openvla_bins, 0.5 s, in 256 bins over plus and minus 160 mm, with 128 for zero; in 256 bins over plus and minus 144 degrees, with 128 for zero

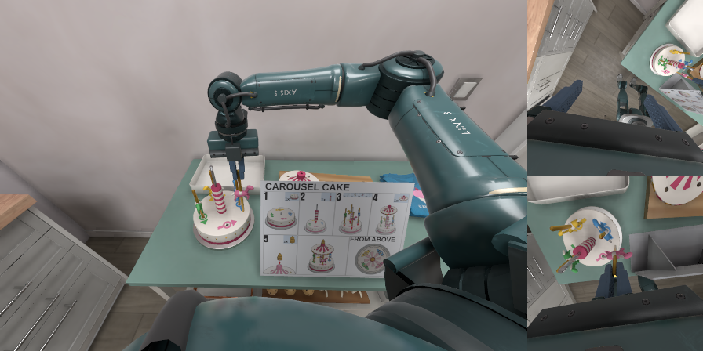R -68 -2 474, 1 76 66, 100 -6 5, 7. L -453 -115 159, 0 75 66, 93 -25 28, 110. Base. Head -22 41. Camera 556, 0 -75 -66

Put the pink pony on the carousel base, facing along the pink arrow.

93 149 111 128 116 118 15 128 128 128 128 128 128 255 128 128 128 128 128
